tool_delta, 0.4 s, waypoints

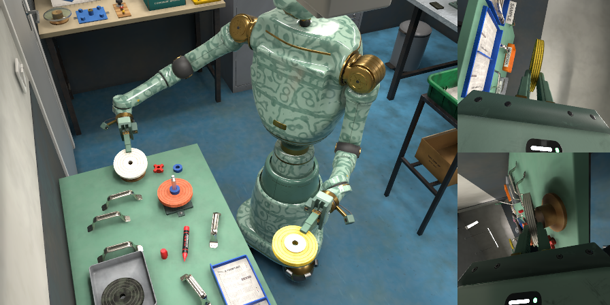R -384 1145 1209, 21 37 -90, -10 93 36, 14. L 215 1017 738, -59 0 -81, 0 -100 0, 13. Base. Camera 1220, 0 69 72, 100 0 0

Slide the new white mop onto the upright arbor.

R475442513527498501486 L500501500500500500487
